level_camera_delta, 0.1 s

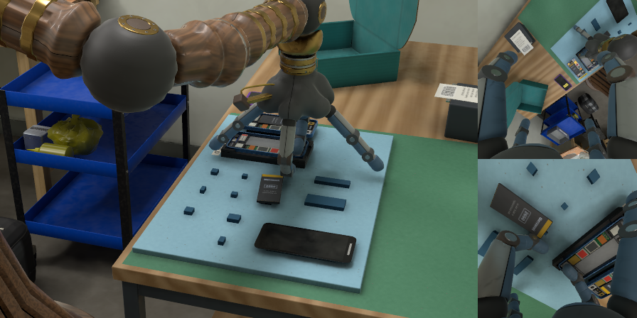R 104 607 1126, 1 100 3, 26 -3 96, 43, tips 0 -35 164, 146 0 158, 0 28 158, -146 0 157. L 230 179 1305, 0 100 0, -22 0 -98, 195, tips 0 110 179, 110 0 179, 0 -110 179, -110 0 179. Camera 629, 0 47 88, 100 -1 0

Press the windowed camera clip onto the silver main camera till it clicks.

R498495497497497501510t500505499i500500500m499508509r500500501 L502500499500500500500
